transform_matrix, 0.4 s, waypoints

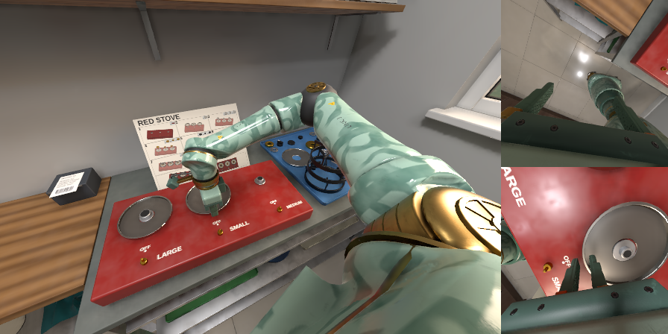R 445 -174 94, 0 0 -100, 96 -29 0, 19. L 358 354 294, 0 0 -100, 0 -100 0, 110. Base. Head -41 40. Camera 127 -55 534, 58 -50 -64, -65 -76 0
right matrix: 0.293 0.956 0.004 0.445 0.956 -0.293 0.001 -0.174 0.002 0.003 -1.000 0.094; gripper: 0.019
left matrix: 1.000 0.001 -0.001 0.358 0.001 -1.000 0.000 0.354 -0.001 0.000 -1.000 0.294; gripper: 0.110
base: 0.000 0.000 0.000
head: -0.709 0.697

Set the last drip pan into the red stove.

right matrix: 0.367 0.930 0.003 0.453 0.930 -0.367 0.000 -0.226 0.002 0.003 -1.000 0.118
left matrix: 1.000 0.001 0.000 0.357 0.001 -1.000 0.000 0.354 0.000 0.000 -1.000 0.294
